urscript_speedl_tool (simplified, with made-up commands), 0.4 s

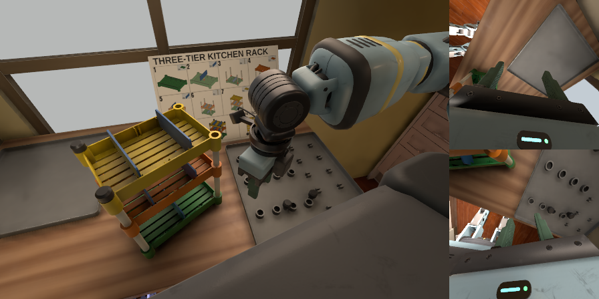R 76 371 259, 0 100 0, 63 0 77, 42. L -509 270 223, 0 100 0, -67 -1 74, 80. Base. Camera 545, 0 71 70, 100 0 0

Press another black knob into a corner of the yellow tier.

right: speedl(in_tool([-0.086, 0.137, 0.146, 0.00, 0.00, 0.00]), a=5)
right: rq_move(158)
left: speedl(in_tool([0.000, 0.000, 0.000, 0.00, 0.00, 0.00]), a=5)
left: rq_move(69)
set_base([0.000, 0.000, 0.000])
